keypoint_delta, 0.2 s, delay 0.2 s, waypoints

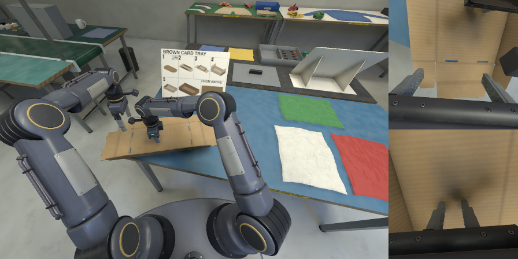R -196 610 426, 0 100 0, -16 0 99, 30. L -341 523 467, 2 99 -17, 15 -17 -97, 110. Base. Camera 625, 0 78 62, 100 0 0

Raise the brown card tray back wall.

R500511500502499503503500494 L491531563501488485502506482
